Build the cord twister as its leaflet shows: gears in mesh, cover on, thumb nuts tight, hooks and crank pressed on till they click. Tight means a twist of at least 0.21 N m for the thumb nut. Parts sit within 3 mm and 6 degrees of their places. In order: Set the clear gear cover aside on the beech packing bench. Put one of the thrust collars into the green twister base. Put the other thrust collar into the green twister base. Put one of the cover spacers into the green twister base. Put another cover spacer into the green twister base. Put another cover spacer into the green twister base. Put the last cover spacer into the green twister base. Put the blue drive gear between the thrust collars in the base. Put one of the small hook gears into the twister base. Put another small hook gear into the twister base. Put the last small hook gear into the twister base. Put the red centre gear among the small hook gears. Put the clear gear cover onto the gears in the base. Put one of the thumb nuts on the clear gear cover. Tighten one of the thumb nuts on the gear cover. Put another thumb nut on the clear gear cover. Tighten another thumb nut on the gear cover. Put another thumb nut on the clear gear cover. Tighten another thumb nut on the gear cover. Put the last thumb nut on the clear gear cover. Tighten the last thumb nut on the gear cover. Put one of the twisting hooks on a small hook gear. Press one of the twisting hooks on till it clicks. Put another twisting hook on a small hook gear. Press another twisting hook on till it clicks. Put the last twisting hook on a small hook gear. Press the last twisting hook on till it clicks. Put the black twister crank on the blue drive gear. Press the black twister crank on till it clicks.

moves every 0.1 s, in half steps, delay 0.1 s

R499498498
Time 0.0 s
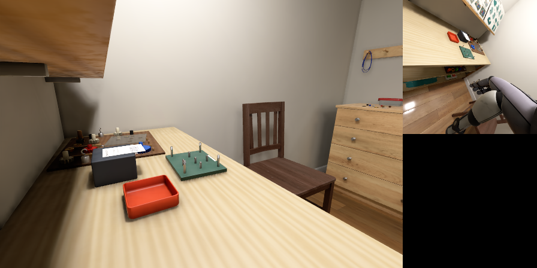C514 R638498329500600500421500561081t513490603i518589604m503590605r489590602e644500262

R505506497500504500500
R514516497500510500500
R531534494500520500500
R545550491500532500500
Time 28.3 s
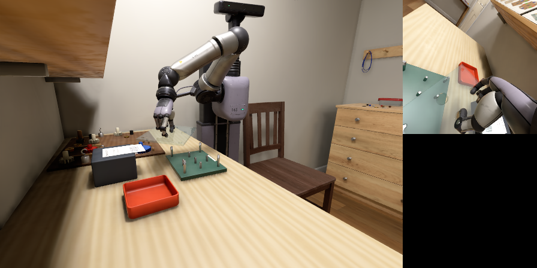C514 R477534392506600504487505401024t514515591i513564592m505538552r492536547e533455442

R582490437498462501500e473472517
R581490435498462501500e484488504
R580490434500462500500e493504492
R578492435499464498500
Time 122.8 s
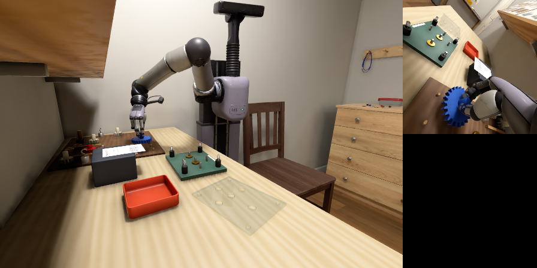C514 R442541429500600500509500400008t513528604i520548605m505550605r492536547e498469424

R587486467500456500500
R592490464500452500500
R596492464500450500500
R596492464499450498500
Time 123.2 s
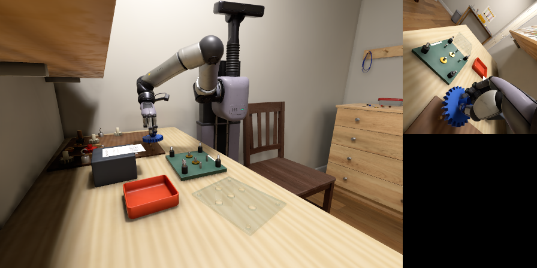C514 R456539423499600500533500406008t513529604i521548605m505550605r492536547e509467425

R596492464499450498500
R595490464499450498500
R595490464500450500500e575508521
R595490464500450500500e572502527
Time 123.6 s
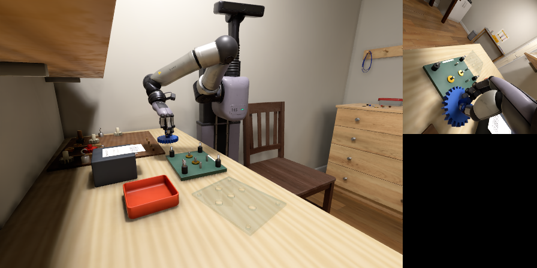C514 R471538417500600500558500419008t513529604i521548605m505550605r492536547e521467428

R593494465500452500500e558488535
R581508469500458500500e541486530
R565524476500468500500e522488520
R541532487500480500500e502494508
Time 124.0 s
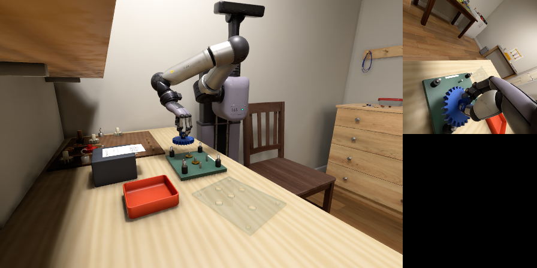C514 R485538411499600500577500436008t513529604i521548605m505550605r492536547e532466432

R522532495e489494501
R509524500499496498500e487494498
R504514500
R502506499500498500500
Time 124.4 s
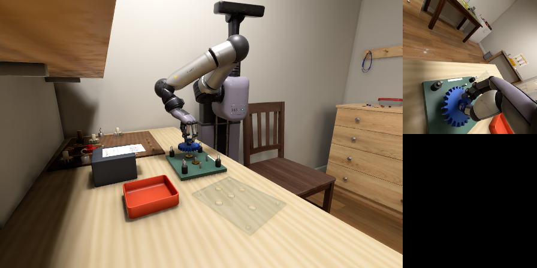C514 R489543410500600500581500442008t513529604i521548605m505550605r492536547e532465433

R502502499
hold
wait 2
R501500502500498500500
R501502502500496500500
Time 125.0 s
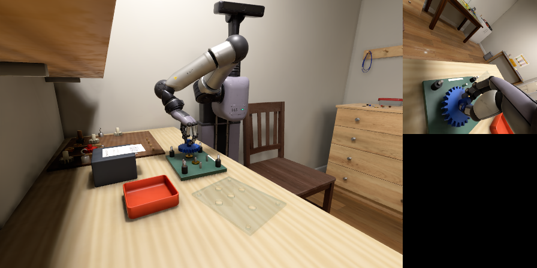C514 R489544409500600500582500442008t513529604i521548605m505550605r492536547e531465433

R501504502
R501504502500496500500
R500506500500496500500
R499508498
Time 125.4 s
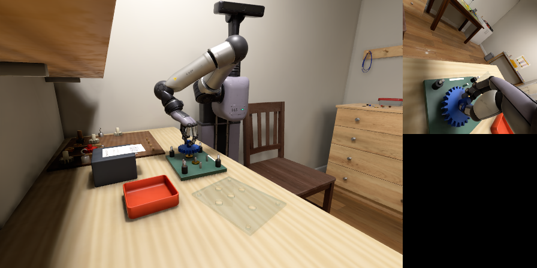C514 R489545409500600500583500444008t513529604i521548605m505550605r492536547e531465432

R498506501
R498504505
R504502507
R508500507
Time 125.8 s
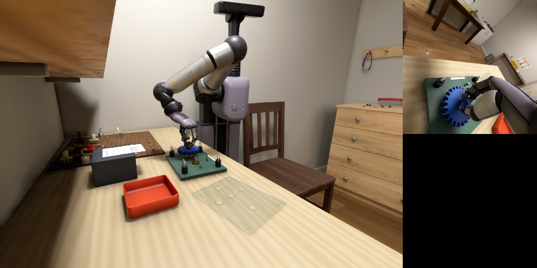C514 R489546409500600500583500445008t513529604i521548605m505550605r492536547e530466431

R510502501
R507502496
R503510496
R500516500
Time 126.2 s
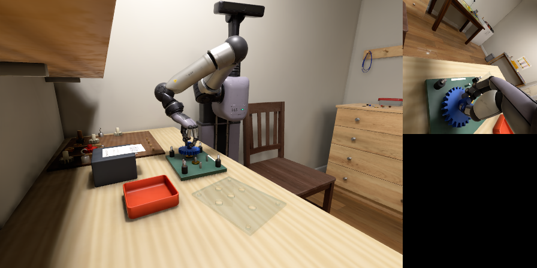C514 R490547410500600500583500445008t513528604i521548605m504550605r492536547e530466432

R499520503
R498518505
hold
hold
